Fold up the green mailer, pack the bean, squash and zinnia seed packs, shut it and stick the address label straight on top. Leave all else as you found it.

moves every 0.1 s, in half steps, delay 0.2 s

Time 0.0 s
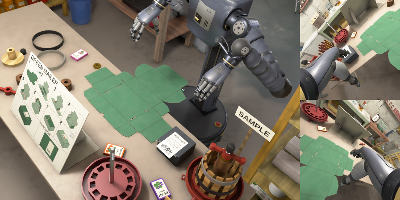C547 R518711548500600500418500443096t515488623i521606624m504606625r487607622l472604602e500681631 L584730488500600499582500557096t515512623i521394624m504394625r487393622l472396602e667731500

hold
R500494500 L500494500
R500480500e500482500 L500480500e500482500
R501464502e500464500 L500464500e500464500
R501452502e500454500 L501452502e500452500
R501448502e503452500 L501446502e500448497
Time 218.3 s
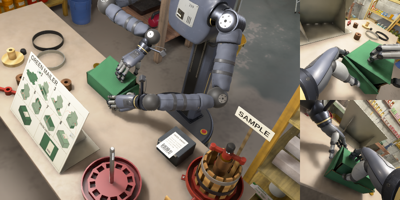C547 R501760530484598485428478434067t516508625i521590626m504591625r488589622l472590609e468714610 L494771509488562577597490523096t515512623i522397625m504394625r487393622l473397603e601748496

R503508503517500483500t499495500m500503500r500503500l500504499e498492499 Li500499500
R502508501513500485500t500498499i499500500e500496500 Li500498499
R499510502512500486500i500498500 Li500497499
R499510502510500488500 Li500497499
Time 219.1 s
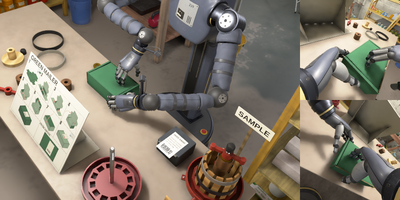C547 R503763531504600503427505432080t515500624i521594625m504597625r488594622l472595607e468714610 L494771510488562577597490523096t515512623i521395624m504394625r487393622l473397603e601748496

Rm500496501
hold
Rm500496501
Rm500495501
hold
Rm501495502
Rm501494502
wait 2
Rm500494501
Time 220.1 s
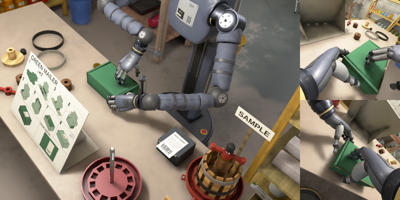C547 R503763531503600502426504432080t515499624i521594625m504595626r488594622l472595607e468714610 L494771510488562577597490523096t515512623i521394624m504394625r487393622l473397603e601748496

hold
Rm500493500
hold
hold
hold
Rm501495501
hold
hold
Rm500496501
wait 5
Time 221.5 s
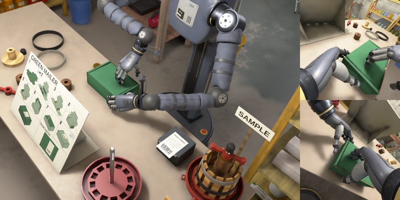C547 R503763531503600502426504432079t515499624i521594625m504593625r488594622l472595607e468714610 L494771510488562577597490523096t515512623i521394624m504394625r487393622l473397603e601748496

hold
Rm501497501
hold
hold
Rm500497501
hold
hold
hold
hold
hold
hold
hold
hold
hold
Rm500498501
hold
hold
hold
hold
Rm501498501
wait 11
Rm500498500
hold
hold
Rm500498501
hold
hold
hold
hold
hold
R493478508504496498500t500505500i500494500m500494501r500496500l500490502 L498492475
R485452511504490498500t500512500i500486500m500487500r500488500l500488503 L502480452500498500500t500491502i500508502m500504500r500504500l500504502
R477450512501482498500t500512500m500488499r500488500l500490502 L520458440t500483502i500516502m500512500r500512500l500510505
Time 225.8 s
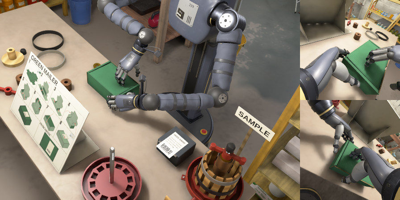C547 R503763532503600503427504432079t515499624i521593625m504594625r488594622l472595607e468714610 L494771509488562577597490523096t515512623i521394624m504394625r487393622l473397603e601748496

R476468516501476498500t500505500i500494500m500495499r500495500 L538444440498498499500t500484501i500515501r500512500l500510505
R473482519503476500500t500504500i500498500m500497500r500496500l500498500 L540448450491488498500t500489500i500510500m500511500r500512500l500511503
R473486519503476500500t500502500i500498500m500499500r500498500 L533466462483476496500t500490500i500508500m500512500r500512500l500511502
R470488519503476500500t501511499i499494500m500497500 L527480465478472492500t500487500i500510500m500512500r500512500l500513501e554474477
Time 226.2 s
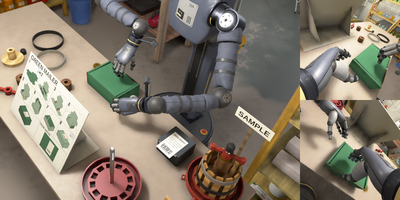C547 R498754535503600505437506422056t515510624i521581625m504582625r488583622l473583609e464708616 L499761496487563576596490525074t515496625i521410626m504405625r487405622l473407608e603744491

R470488519503474500500t500502500i500498500m500499500e485478545 L524484463478472492500t500488500i500509500m500512500r500512500l499512500
R470488519503474500500i500502500e488476542 L524488460480472493500t500490500i500509500m500512500r500512500l500511500
R470490519503476500500 L525494461480472493500t500491500i500512500m500512500r500512500l500504500
R470490519501476498500 L525494461478472492500t500499499i500503499m500501499r500506500
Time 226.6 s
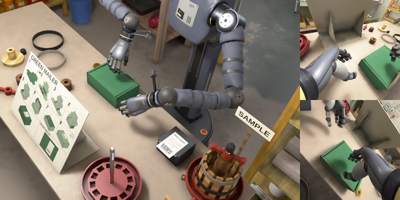C547 R491752539502600508453508412047t515516624i521577625m504579625r488581622l473582609e461704626 L505757488476575561588491546048t515483625i521420626m504419626r488420622l473424609e614738486

R470488519501476498500 L524496460478472492500t501488497i500509498m500504499r500505500l500502500
R470488519503476500500 L523498461478472492500t500499500i500503500m500501500
R470488519503476500500 L523498464478472492500t501488498i500509499m500506500
R470488519503474500500 L521498466478472492500t499503501i500500501m500502500
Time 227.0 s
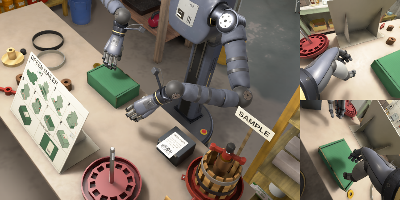C547 R485749543501599510470510405051t515514624i521580625m504579625r488581622l473582609e459701635 L510757478469585542576495565030t516474623i521430625m504426625r488429622l473427609e621734484

R472490518503474500500 L521500466478472492500t500495499i500503499m500502499
R470490519503476500500 L520502467478472492500t499506501i500497500m500501500
R470488519503476500500 L519502469478472492500i500498500
R470488519503476500500 L516500472478472492500
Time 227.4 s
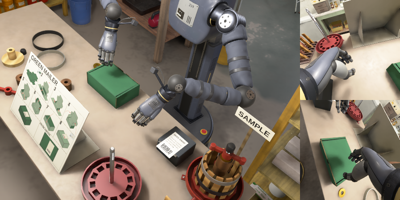C547 R479747548499599512488512401051t515514624i521580625m504579625r488581622l473582609e458699642 L515756469467592520560504580024t515471623i521434625m504430625r488431622l473429609e624733484

R473490516501476498500 L516500472477472490500
R482494511 L515500473477472490500
R493498505500496500500 L515502476478472492500
L517502477478470492500
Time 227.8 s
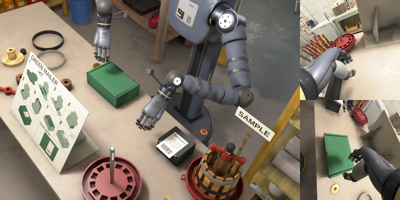C547 R472745551497599513505513401051t515514624i521580625m504579625r488581622l473582609e458697647 L518756462471596497542515590029t515475624i521432625m504431625r488431622l473429609e622735485

L514502480478472492500
L511500481478472492500
L510500482477472490500
L510500485477472490500
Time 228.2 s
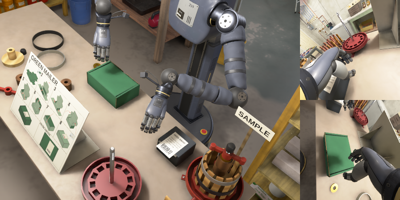C547 R472744552497599513506513401051t515514624i521580625m504579625r488581622l473582609e458697648 L522757456479595476523528593029t515475624i521432625m504431625r488431622l473429609e618738486

L510500485478472492500e465508504
L509500487478472492500e461506503
L508500491478470492500
L507498492478470492500
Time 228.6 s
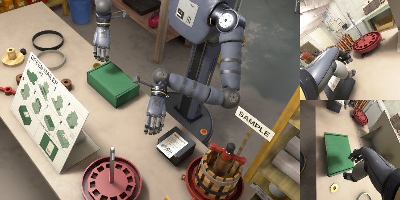C547 R472745552497599513506513401051t515514624i521580625m504579625r488581622l473582609e458697648 L525756452491590457505543590029t515475624i521432625m504431625r488431622l473429609e610740488

L507498492478472492500
L508498494478472489500
L507500495479472490500e457512519
L503498497478472492500e456522530
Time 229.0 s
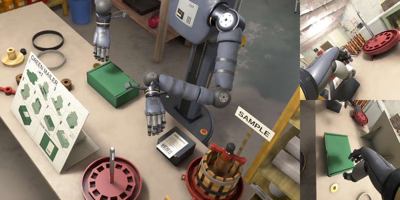C547 R472745552497599513506513401051t515514624i521580625m504579625r488581622l473582609e458697648 L527755450507582443489558581029t515475624i521432625m504431625r488431622l473429609e601742490

L503498500477472493500e455536546
L503498503478472492500e455540556
L504498501478472492500e453534557
L504498501477472490500e453524555
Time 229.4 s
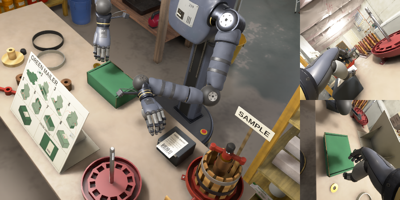C547 R472745552497599513506513401051t515514624i521580625m504579625r488581622l473582609e458697648 L528754449525571434477571567029t515475624i521432625m504431625r488431622l473429609e592747496

L503498500478474492500e455516546
L502500501487484494500
hold
hold
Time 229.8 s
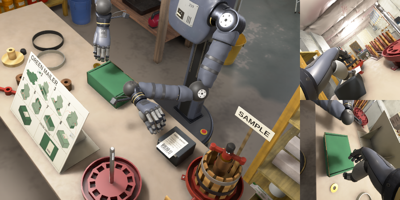C547 R472745552497599513506513401051t515514624i521580625m504579625r488581622l473582609e458697648 L530754449543558431470581550029t515475624i521432625m504431625r488431622l473429609e582753508

hold
L507536492499494502500t501498500i500501500r500501500l500501500e491514529
R500500500 L512570486499488502500t501493499i500503500m500501500r500503500l500503500e483516538
L521564479500486500500t500499500i500501500m500500501
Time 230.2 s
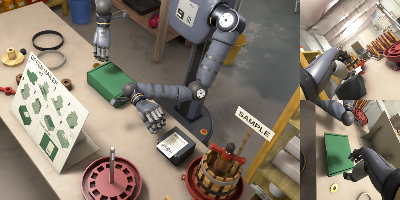C547 R472744552497599513506513401051t515514624i521580625m504579625r488581622l473582609e458697648 L530754449544557431469582548029t515475624i521432625m504431625r488431622l473429609e581753508

L526532467500488500500t500494499i500503499m500502500
L527512462502490501500t500501501i500501500m500503500
L524502466502490501500t500497500i500502500m500501500
L514498478t500502501i500500501m500502500
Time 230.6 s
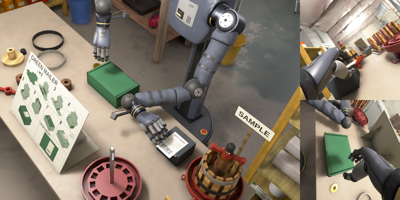C547 R472745552497599513506513401051t515514624i521580625m504579625r488581622l473582609e458697648 L535765443550557435465582545023t515471624i521434625m504432625r488433622l473431609e578754513

hold
Li500499500
Lt500496500i500505500m500504500r500504500l500504500
L502500501t500495500m500505500r500505500l500505500
Lt500495500i500505500m500505500r500505500l500505500
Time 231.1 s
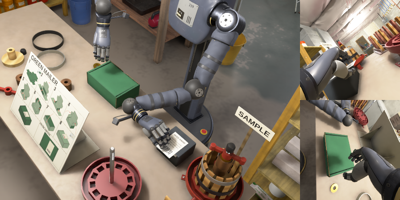C547 R472745552497599513506513401051t515514624i521580625m504579625r488581622l473582609e458697648 L537765439552558437463582544022t515472625i521435626m504434625r488434622l473431609e578753511

Lt500495500i500506500m500505500r500505500l500505500
Lt500495500i500506500m500505500r500505500l500505500
Lt500495500i500506500m500505500r500505500l500506500
Lt500495500i500505500m500505500r500505500l500506500
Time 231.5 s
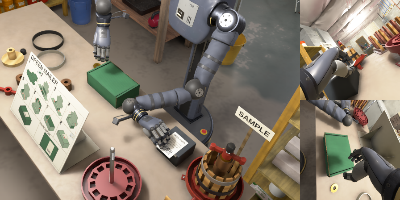C547 R472745552497599513506513401051t515514624i521580625m504579625r488581622l473582609e458697648 L537765440552558437463582544011t515466625i521441626m504440625r488439622l473437609e578753511

Lt500495500i500501500m500503500r500505500l500506500
Lt500494499i500501499m500500499r500505500
Lt500494497i499507497m500503498r500506500l500505500
Lt501489495i499512496m500506497r500502499
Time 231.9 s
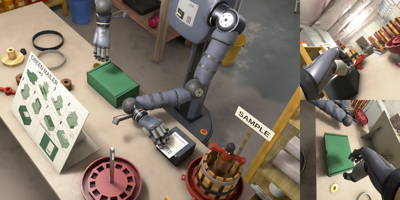C547 R472745552497599513506513401051t515514624i521580625m504579625r488581622l473582609e458697648 L537765440552557437463582544003t515462625i521444627m504444626r487446622l473445610e578753511

Lt502485494i499514495m500507497r501504498
Lr501504498
Lt501487495r501503499
hold
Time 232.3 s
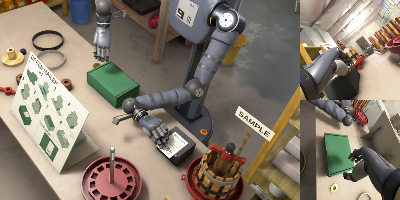C547 R472744552497599513506513401051t515514624i521580625m504579625r488581622l473582609e458697648 L537765440552557437463582544000t515458623i521446626m504445625r487448622l473449610e578753510

hold
L492482493
L482458487502502501500
L476436488505514504500e502498494
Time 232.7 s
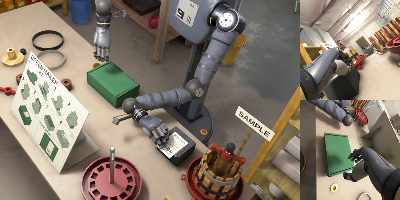C547 R472745552497599513506513401051t515514624i521580625m504579625r488581622l473582609e458697648 L538764439552557437463582544000t515458623i521446626m504446625r488448622l473449610e578753510

L480430493509526508500i499510496m501502499r500503498e521512500
L482438503512532508500e526520512
L481448510513534506500e521518515
L478466513515534505500
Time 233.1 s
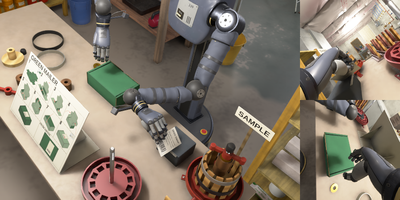C547 R472745552497599513506513401051t515514624i521580625m504579625r488581622l473582609e458697648 L533751437542562434466578553000t515458623i521447626m504447624r488449621l473449610e579753509

L477478515516534503500
L476486519516532503500
L476488522516532503500
L476488522517532502500
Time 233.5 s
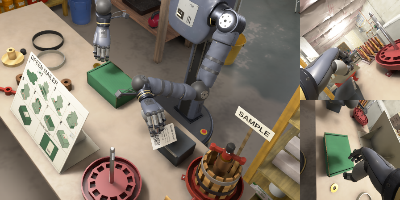C547 R472745552497599513506513401051t515514624i521580625m504579625r488581622l473582609e458697648 L527745440523571434480570569000t515458623i521447626m505447624r487449621l473449610e584756511

L475488520519534503500
L475488520517534504500
L475490520516532503500
L476490522517532502500
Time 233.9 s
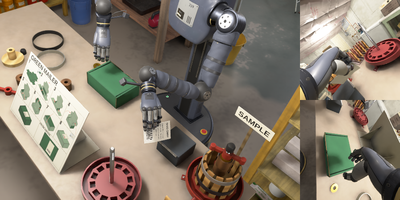C547 R472745552497599513506513401051t515514624i521580625m504579625r488581622l473582609e458697648 L521743445506580440497560580000t515458623i521447626m505447624r487449621l473449610e587757512

L476490525519532503500e509496489
L477490527517534502500e509496489
L474492530511534499500e508498494
L472494536510536498500
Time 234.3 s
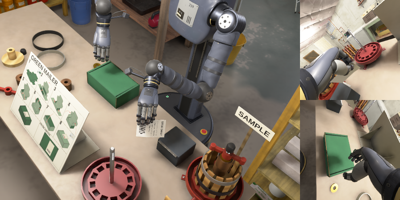C547 R472745552497599513506513401051t515514624i521580625m504579625r488581622l473582609e458697648 L515741451491587451517549585000t515458623i521447626m505447624r487449621l473449610e588757511

L472494542508536497500
L474494543508536497500
L475494544507536495500i499511496m500501500
L475494544507536495500
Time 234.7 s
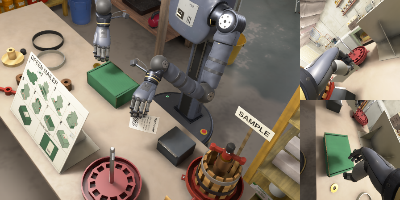C547 R472745552497599513506513401051t515514624i521580625m504579625r488581622l473582609e458697648 L509740459482590461541543581000t515458623i521447626m505447624r487449621l473449610e590757510

L475496544508536497500
L475496544508536497500
L478496544507536498500
L481496547506536500500e509494487
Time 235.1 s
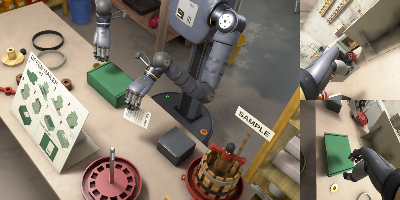C547 R472745552497599513506513401051t515514624i521580625m504579625r488581622l473582609e458697648 L503739469476593472563537569000t515458623i521447626m505447625r487449621l473449610e590756508

L482498548504536501500e518492479
L485498551500538503500e523494483
L488500551499538507500
L490502552499536507500
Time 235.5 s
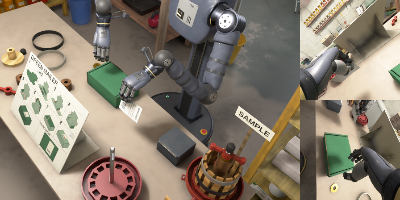C547 R472745552497599513506513401051t515514624i521580625m504579625r488581622l473582609e458697648 L499739480471594482579534550000t515458623i521447626m505447625r487449621l473449610e592755505

L490502552499536507500
L490504552499536507500
L491504550499536510500
L493502552499536510500
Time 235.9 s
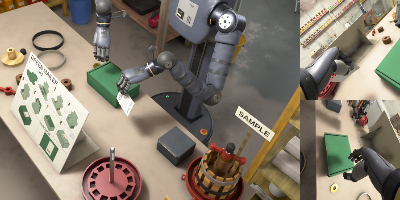C547 R472745552497599513506513401051t515514624i521580625m504579625r488581622l473582609e458697648 L496739492462592490588539526000t515458623i521447626m505447625r487449621l473449610e596755505

L491502553499536507500
L490504552499536507500
L491506550498536509500
L495510543500534513500
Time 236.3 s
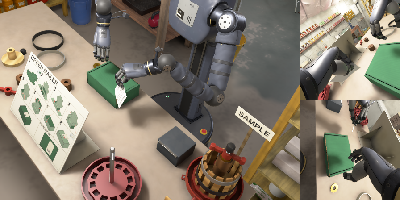C547 R472745552497599513506513401051t515514624i521580625m504579625r488581622l473582609e458697648 L494740504456590500590544501000t515458623i521447626m505447625r487449621l473449610e600755504

L497510537504532517500
L500510534507528522500
L500512531508526525500
L501514530505526525500
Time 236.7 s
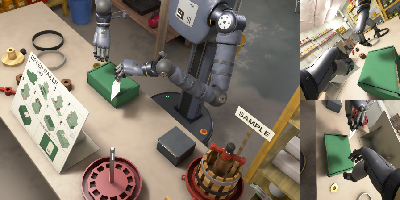C547 R472745552497599513506513401051t515514624i521580625m504579625r488581622l473582609e458697648 L492741514448584513582553479000t515458623i521447626m505447625r487449621l473449610e603755503

L499516528505526525500
L499516528508528525500
L501514530508528525500
L501514530506528526500
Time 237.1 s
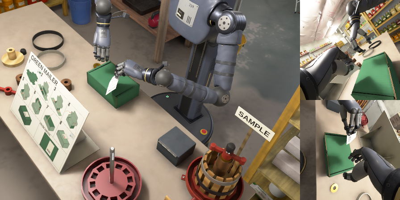C547 R472745552497599513506513401051t515514624i521580625m504579625r488581622l473582609e458697648 L492744521438573528565568467000t515458623i521447626m505447625r487449621l473449610e607757506

L500516531506528526500
L500516531506526524500
L498516530506526524500
L498516530505528525500
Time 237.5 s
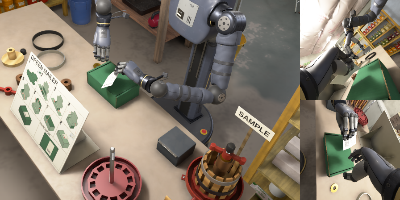C547 R472745552497599513506513401051t515514624i521580625m504579625r488581622l473582609e458697648 L492747528433559545543581460000t515458623i521447626m505447625r487449621l473449610e605761513

L498516530505528525500t502489496i499512495r501503499
L497516531506526524500
L497514529506524524500e462498510
L498510517503516515500e477496499
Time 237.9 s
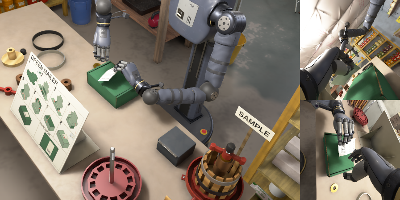C547 R472745552497599513506513401051t515514624i521580625m504579625r488581622l473582609e458697648 L491750535434544561519588457000t516458623i522447626m505447625r488449621l473449610e598764519

L500504506
hold
hold
hold
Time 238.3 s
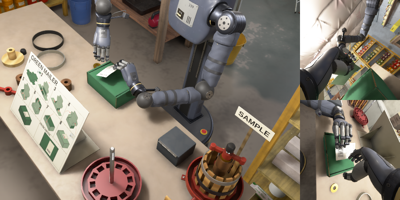C547 R472745552497599513506513401051t515514624i521580625m504579625r488581622l473582609e458697648 L491751539437537568506590458000t516458623i522447626m505447625r488450621l473449610e593763521

hold
R505510475 L496524502e500496494
R512518449 L493544502e499494489
R515522439503500500500 L494542500e498496493
